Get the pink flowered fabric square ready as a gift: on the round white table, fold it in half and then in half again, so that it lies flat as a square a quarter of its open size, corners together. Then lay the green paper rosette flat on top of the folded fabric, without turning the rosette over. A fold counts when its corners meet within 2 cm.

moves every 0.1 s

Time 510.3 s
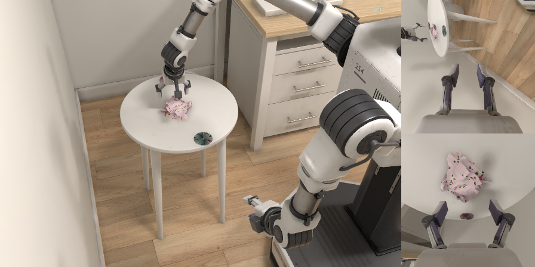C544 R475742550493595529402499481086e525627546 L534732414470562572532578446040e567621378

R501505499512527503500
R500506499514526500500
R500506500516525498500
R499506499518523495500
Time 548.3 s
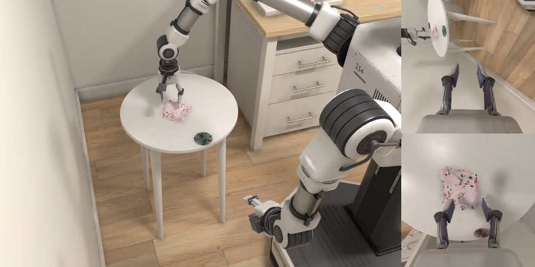C544 R473747549500600499401500514060e526633556 L534732414470562572532578446040e567621378

R520503511500520500500
R520508511500519499500
R517511510500516499500
R512516507501511500500
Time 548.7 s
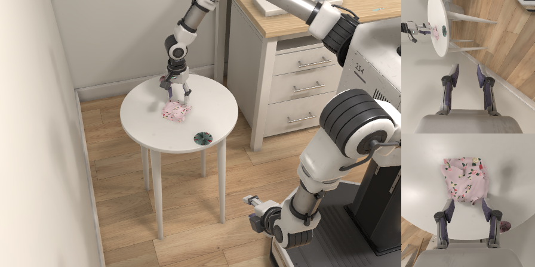C544 R480750554500600499409500542060e529633563 L534732414470562572531578446040e567621378

R506519502
R502518500
R501515499500499500507
R501509500
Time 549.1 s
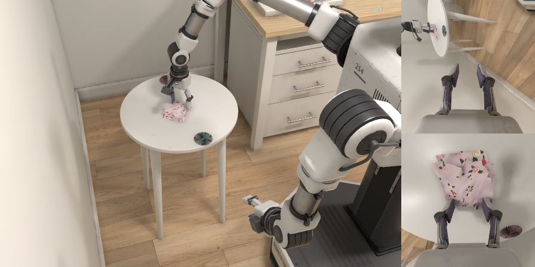C544 R482757555500600500411500546060e526638561 L534732414470562572532578446040e567621378

R501504500500500500512
R501503500
R501503500500500500507
R501504500
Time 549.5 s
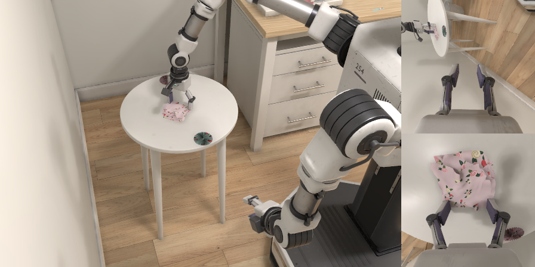C544 R482759555500600500411500546081e526639561 L534732414470562572532578446040e567621378

R501503500500500500507
R501503500
R501502499
hold
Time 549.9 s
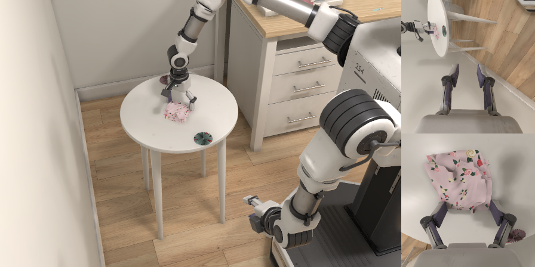C544 R482760555501600499411501546089e525640560 L534732414470562572532578446040e567621378

hold
hold
R501495500
R501488500
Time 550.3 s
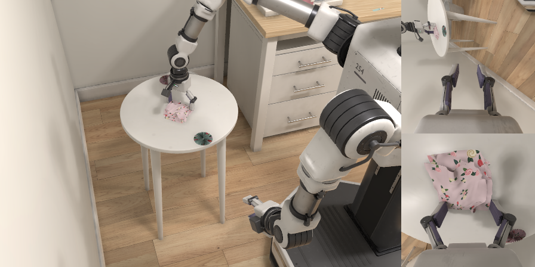C544 R482759555501600500411501546088e525640560 L534732414471562572532578446040e567621378

R500482499501500501503
R500480498
R499480496503500499500
R498482494505500498500
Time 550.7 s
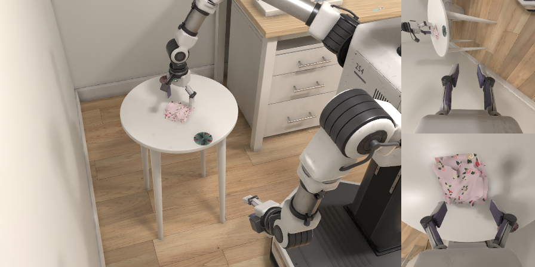C544 R481752554501600502411500546092e527635561 L534732414470562572531578446040e567621377

R496483490508500496500
R495484487510500495492
R493485484512500494500
R492487484513500494500
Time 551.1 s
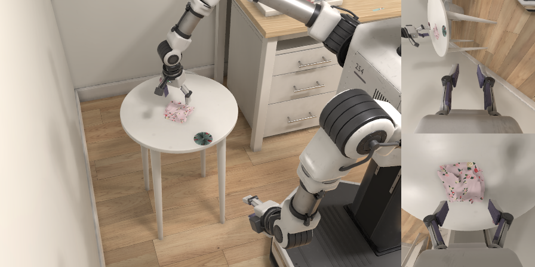C544 R478747549508598516411500546084e524632550 L534732414470562572532578446040e567621378

R495492488509500496500
R499496495504500498500
hold
hold
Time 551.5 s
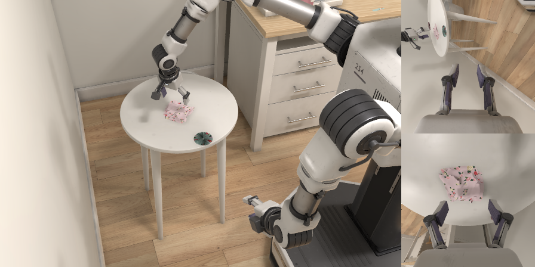C544 R477745547511597522411500546083e522632543 L534732414471562572532578446040e567621378

hold
hold
R502500491493500503472
R504503483487500507460
R506508480484500509460
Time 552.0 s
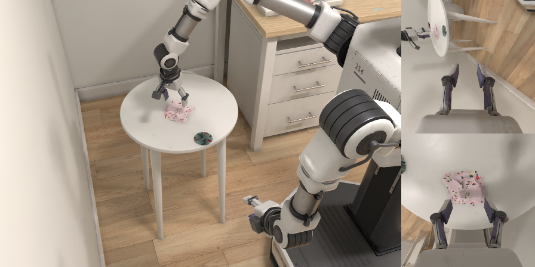C544 R478746544507599514411500546057e523631545 L534732414471562572532578446040e567621378

R507514481486500507478
R505519487490500505500
R503521494
R501519499
